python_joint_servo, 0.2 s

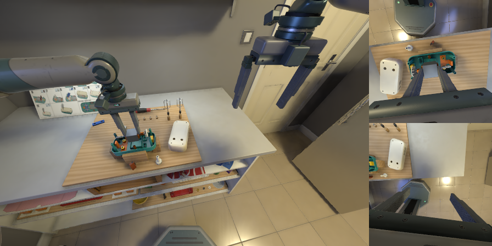R joints 126 47 -92 118 -57 100 -107, 451 -225 1194, 0 0 -100, 0 -100 0, 128. L joints 107 49 -96 123 103 -89 -94, 493 226 1023, 0 0 -100, -20 98 0, 45. Torso joints 678. Base. Camera 138 0 1408, 73 0 -69, 0 -100 0
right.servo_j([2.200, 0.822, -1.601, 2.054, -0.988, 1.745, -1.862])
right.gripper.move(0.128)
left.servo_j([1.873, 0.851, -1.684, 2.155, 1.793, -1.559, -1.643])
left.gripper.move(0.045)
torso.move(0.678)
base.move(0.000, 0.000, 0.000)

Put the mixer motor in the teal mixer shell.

right.servo_j([2.200, 0.823, -1.601, 2.055, -0.988, 1.745, -1.862])
left.servo_j([1.834, 0.853, -1.697, 2.169, 1.747, -1.534, -1.638])
left.gripper.move(0.035)
